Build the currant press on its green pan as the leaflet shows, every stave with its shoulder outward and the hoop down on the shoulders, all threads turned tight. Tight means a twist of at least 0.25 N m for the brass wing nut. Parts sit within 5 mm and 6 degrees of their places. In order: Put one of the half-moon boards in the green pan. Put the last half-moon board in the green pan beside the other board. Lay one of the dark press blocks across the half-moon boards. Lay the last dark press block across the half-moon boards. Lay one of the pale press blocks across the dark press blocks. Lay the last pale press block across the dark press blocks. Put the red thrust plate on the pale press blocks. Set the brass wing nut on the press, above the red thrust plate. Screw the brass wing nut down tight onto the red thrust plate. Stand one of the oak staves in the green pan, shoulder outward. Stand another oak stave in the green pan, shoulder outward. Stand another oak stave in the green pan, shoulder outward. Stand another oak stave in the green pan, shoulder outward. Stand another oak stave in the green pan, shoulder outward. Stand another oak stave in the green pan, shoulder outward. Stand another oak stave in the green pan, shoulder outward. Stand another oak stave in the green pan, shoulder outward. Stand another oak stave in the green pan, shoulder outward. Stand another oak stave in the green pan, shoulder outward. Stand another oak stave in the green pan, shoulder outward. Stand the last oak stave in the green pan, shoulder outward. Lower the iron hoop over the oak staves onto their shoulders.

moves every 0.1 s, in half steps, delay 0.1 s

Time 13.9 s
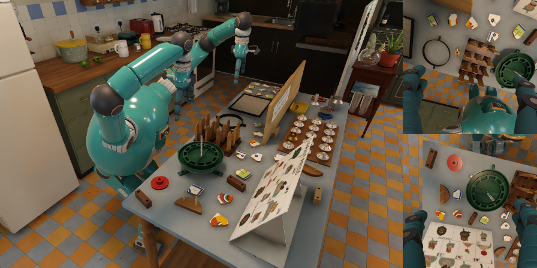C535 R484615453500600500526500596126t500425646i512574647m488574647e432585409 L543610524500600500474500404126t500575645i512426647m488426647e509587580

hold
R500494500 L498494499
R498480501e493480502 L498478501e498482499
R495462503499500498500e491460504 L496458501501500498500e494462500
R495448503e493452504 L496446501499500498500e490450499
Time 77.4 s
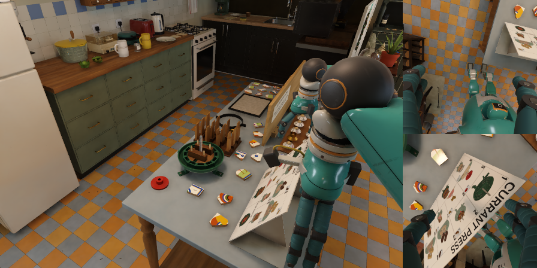C535 R587628432500600500599500517106t500438646i512561647m488561647e656597442 L544590312500600500535500594126t500575645i512426647m488426647e577567255

B494466515
B494468515
B494470514
B494471513
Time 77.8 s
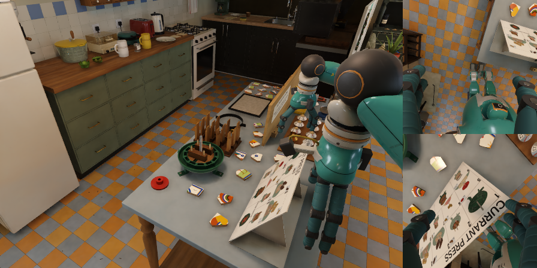C535 R589628441500600500598500521106t500438646i512561647m488561647e657597454 L552590320500600500531500595126t500575645i512426647m488426647e588567264

B495473512
B495475511
B495477510
B496479509
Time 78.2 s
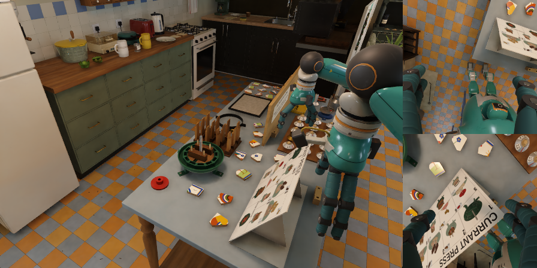C535 R590628448500600500597500525106t500438646i512561647m488561647e658597464 L558590325500600500527500596126t500575645i512426647m488426647e596567271

B497482508
B497484507
B497487506
B497489505
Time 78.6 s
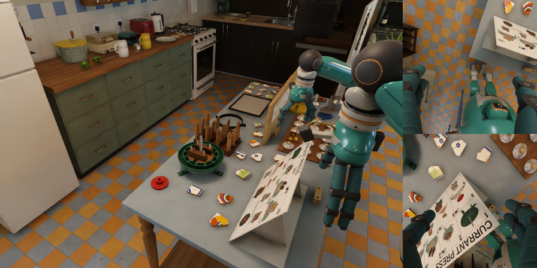C535 R591628453500600500596500527106t500438646i512561647m488561647e659597471 L562590330500600500525500597126t500575645i512426647m488426647e601567276

B498491504
B499494503
B500497501
hold
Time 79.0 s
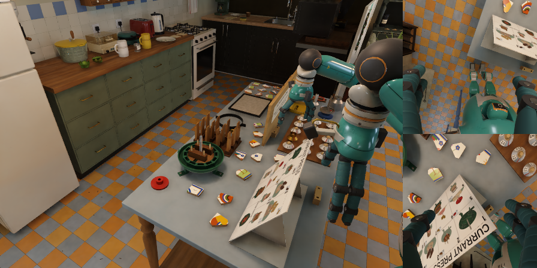C535 R592628456500600500596500529106t500438646i512561647m488561647e659597474 L564590332500600500524500597126t500575645i512426647m488426647e604567279

hold
hold
hold
hold
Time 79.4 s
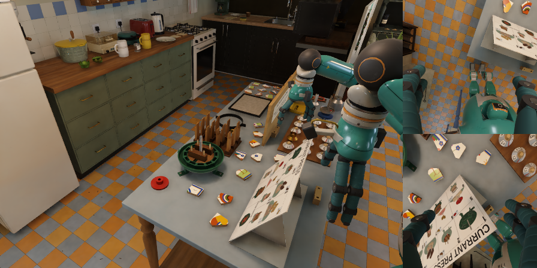C535 R592628456500600500596500529106t500438646i512561647m488561647e659597474 L564590332500600500524500597126t500575645i512426647m488426647e604567279

hold
R504506507500506500500t500503500i500499500m500499500
R511514520501516502500t500504500i500497500m500497500
R523528538503532505500
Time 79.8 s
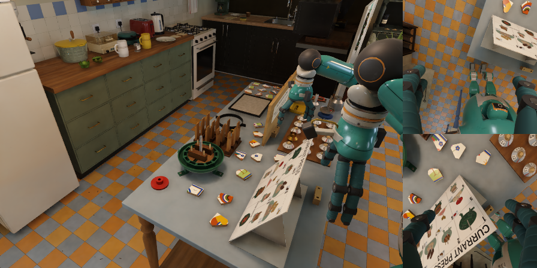C535 R592629457500600500597500525104t500439646i512560647m488560647e661598475 L564590332500600500524500597126t500575645i512426647m488426647e604567279

R530538554503546505500t500503500i500499500m500499500
R538550571502558507500t500511501i500493501m500493501
R541558582501566511500t500501500i500499500m500499500
R541562589501570513500t500507501i500493501m500493501
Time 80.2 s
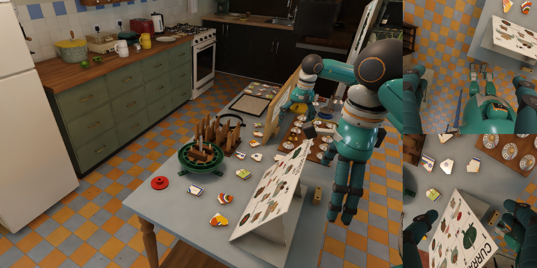C535 R598637468496600503600504495096t500444646i512557647m488557647e671600479 L564590332500600500524500597126t500575645i512426647m488426647e604567279

R539564590499572512500t500498500i500500499m500500499
R536564591499574512500t500496499i500502499m500502499
R532564592499574512500
R527562595496572513500
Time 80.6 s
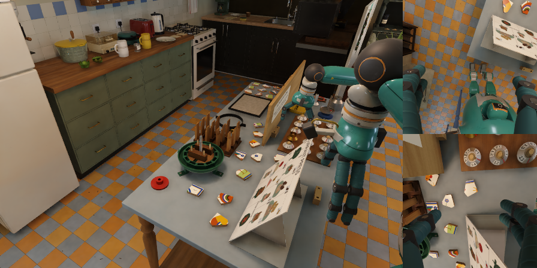C535 R607651487490599506582512444092t500446646i512554647m488554647e687602482 L564590332500600500524500597126t500575645i512426647m488426647e604567279

R523564596496572515500
R516564596493572517500t500499500
R508564596493572517500
R501562598493572517500
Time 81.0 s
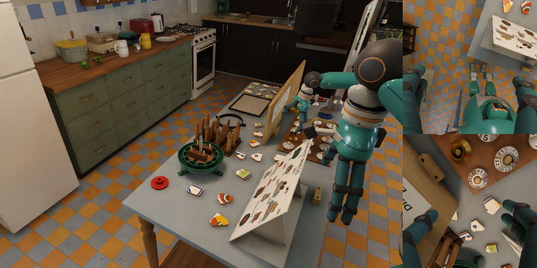C535 R611665508483598510539515409097t500442645i512557647m488557647e693603482 L564590332500600500524500597126t500575645i512426647m488426647e604567279

R495562598491570516500
R493560596491568518500
R491558589491562518500e456526502
R492556571492550514500e458526501
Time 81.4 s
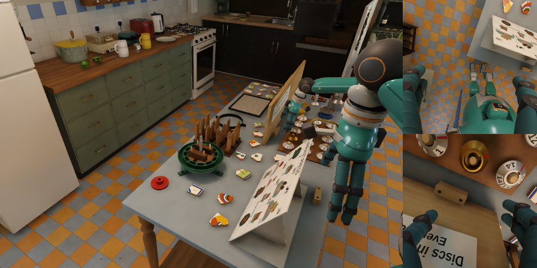C535 R611678530477596514484510402098t500442645i512557647m488557647e687609484 L564590332500600500524500597126t500575645i512426647m488426647e604567279

R493550548495534511500
R497542524498518506500
R498530506
R500516500
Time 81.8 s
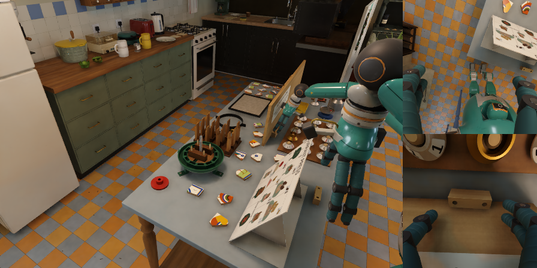C535 R610689541474595516457503410098t500442645i512557647m488557647e680615484 L564590332500600500524500597126t500575645i512426647m488426647e604567279

hold
hold
hold
R498506499
R498514499499498498500
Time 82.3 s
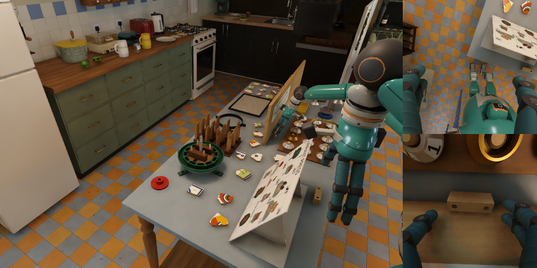C535 R610691542473595516457504410098t500442645i512557647m488557647e679615484 L564590332500600500524500597126t500575645i512426647m488426647e604567279

R498526499
R498532499
R500528500
R501518502
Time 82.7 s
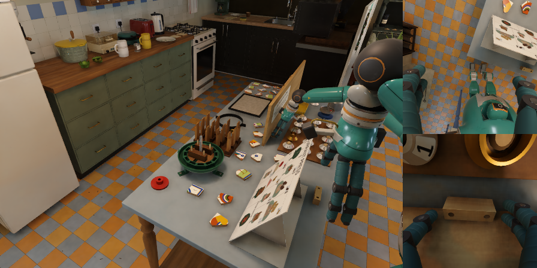C535 R610698541475595516458504409098t500442645i512557647m488557647e677619484 L564590332500600500524500597126t500575645i512426647m488426647e604567279

R500510500
R498504499500498500500
hold
hold
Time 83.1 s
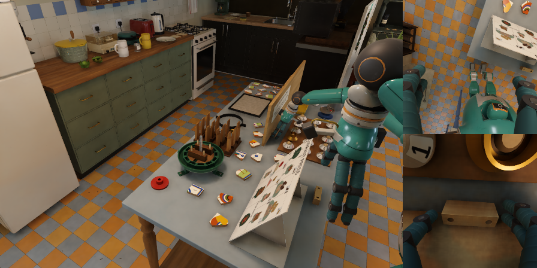C535 R610699542474595516459504409098t500442645i512557647m488557647e677619484 L564590332500600500524500597126t500575645i512426647m488426647e604567279

Rt500505500i500496500m500496500
Rt500513500i500488500m500488500
Ri500488500m500488500
Ri500495500m500495500
Rt500501500
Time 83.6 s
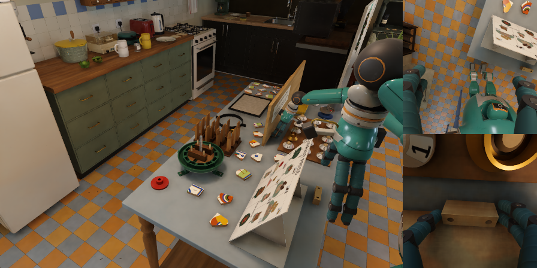C535 R610699542474595515459504409077t500452645i512546647m488547647e677619484 L564590332500600500524500597126t500575645i512426647m488426647e604567279

Rt500502501i500494500m500493500
Rt500513500i500485499m500484499
Rt500522498i500479498m500478498
Rt500520497i500485498m500481498
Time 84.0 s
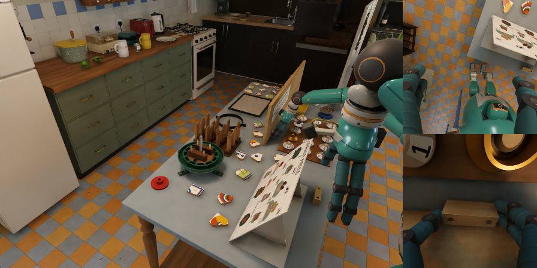C535 R610699542474595515459504409073t500453646i512541646m488546647e677619484 L564590332500600500524500597126t500575645i512426647m488426647e604567279

Rt500521496i500489498m500476497
R501498498t500513498i500498500m500480498
R501488498t500507499i500504501m500482499
R500472500t500504500i500507502m500485500
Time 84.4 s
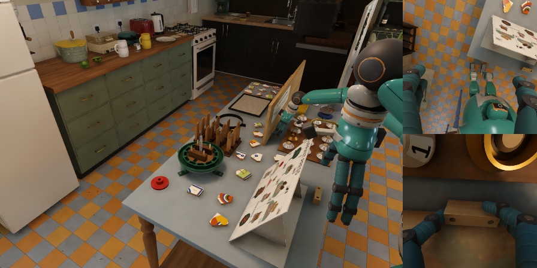C535 R610699541474595515459504409063t500457645i512525644m488547646e677619484 L564590332500600500524500597126t500575645i512426647m488426647e604567279

R500446500t500503500i500508501m500487499
R502420499t500502501i500506501m500488500
R507400490t500502500i500505500m500490499
R515392475m500492500
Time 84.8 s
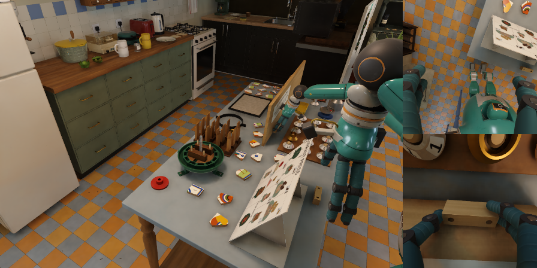C535 R610685541474595516459504409070t500453646i512534646m488545647e681612484 L564590332500600500524500597126t500575645i512426647m488426647e604567279

R527396456t500503500i500503500m500493500
R536404440t500503500
R541408430m500494500
R541410429
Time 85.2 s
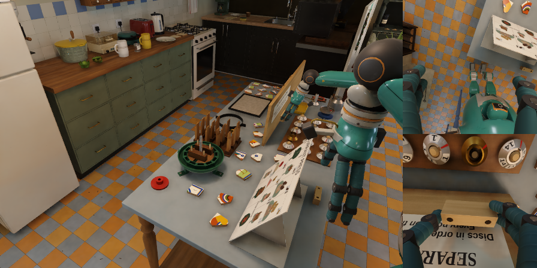C535 R615665532474595516459504409072t500452646i512537646m488544647e693604483 L564590332500600500524500597126t500575645i512426647m488426647e604567279

R542412427
R542412427
R542412427t500504500m500493500e550492485
R541414429
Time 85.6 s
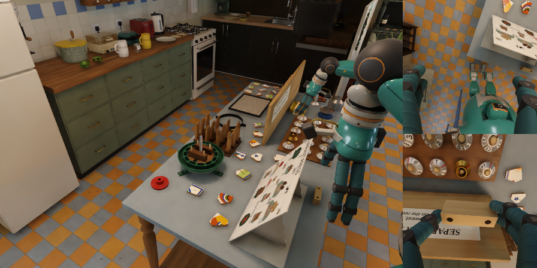C535 R624645517474595516459504409072t500452645i512537646m488544647e708598479 L564590332500600500524500597126t500575645i512426647m488426647e604567279

R535424437
R529438448
R519456462
R511472476
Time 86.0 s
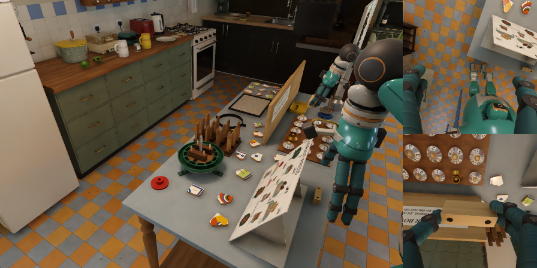C535 R632629503474595516459504409072t500452645i512537646m488544647e716598476 L564590332500600500524500597126t500575645i512426647m488426647e604567279

R505486489
hold
hold
hold
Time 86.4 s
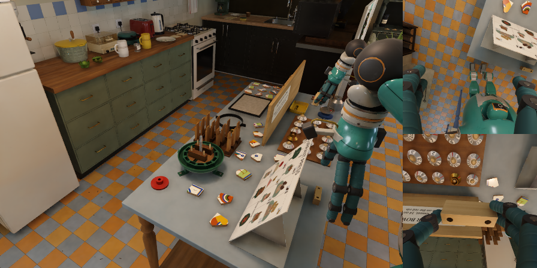C535 R634625500474595516459504409072t500452645i512537646m488544647e717597476 L564590332500600500524500597126t500575645i512426647m488426647e604567279

hold
B500502499
B501505497
B501507496
B502509495
